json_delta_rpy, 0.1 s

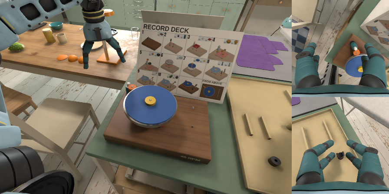R 735 -488 81, 69 -14 -71, -20 -98 0, 29, tips 18 -23 130, 19 22 130, -19 22 130, -19 -22 130. L 469 380 211, 0 0 -100, 71 -71 0, 112, tips 19 66 131, 19 -66 131, -19 -66 131, -19 66 131. Base. Camera 126 36 490, 62 31 -72, 45 -89 0

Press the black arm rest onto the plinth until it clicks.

{"right": {"position": {"x": 0.0, "y": 0.0, "z": -7.9}, "grip": 0.15, "thumb": {"thumb_x": 0.0, "thumb_y": 6.3, "thumb_z": -2.3}, "index": {"index_x": 0.0, "index_y": -11.0, "index_z": -3.4}, "middle": {"middle_x": 0.0, "middle_y": -11.5, "middle_z": -3.4}, "ring": {"ring_x": 0.0, "ring_y": 11.5, "ring_z": -3.4}}}
